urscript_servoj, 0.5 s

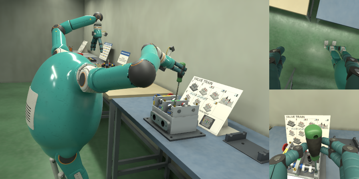R joints -2 104 37 136 63 -62 155, 446 -333 1225, 91 -1 -42, 0 -100 1, 25, tips 0 -21 144, 12 22 146, -12 20 146. L joints 165 97 -130 94 -60 111 -68, 337 430 1256, 0 0 -100, 0 -100 0, 126, tips 0 75 145, 12 -74 147, -12 -74 147. Torso joints 484. Base. Camera -417 -1158 1400, 56 79 -24, 82 -56 7
servoj([-0.0311, 1.8103, 0.6520, 2.3809, 1.1082, -1.0843, 2.7003]) # right
rq_move(204) # right
set_thumb([0.000, -0.021, 0.144]) # right
set_index([0.012, 0.022, 0.146]) # right
set_middle([-0.012, 0.020, 0.146]) # right
servoj([2.8878, 1.6969, -2.2710, 1.6396, -1.0472, 1.9320, -1.1805]) # left
rq_move(0) # left
set_thumb([0.000, 0.075, 0.145]) # left
set_index([0.012, -0.074, 0.147]) # left
set_middle([-0.012, -0.074, 0.147]) # left
set_torso([0.484])
set_base([0.000, 0.000, 0.0000])

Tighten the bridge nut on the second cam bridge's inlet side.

servoj([-0.0322, 1.6993, 0.6880, 2.4173, 1.0917, -1.0834, 2.6105]) # right
rq_move(234) # right
set_thumb([0.000, 0.004, 0.133]) # right
set_index([0.012, 0.000, 0.138]) # right
set_middle([-0.012, -0.004, 0.135]) # right
servoj([2.8866, 1.6972, -2.2715, 1.6388, -1.0476, 1.9315, -1.1818]) # left
set_base([0.000, 0.000, 0.0001])
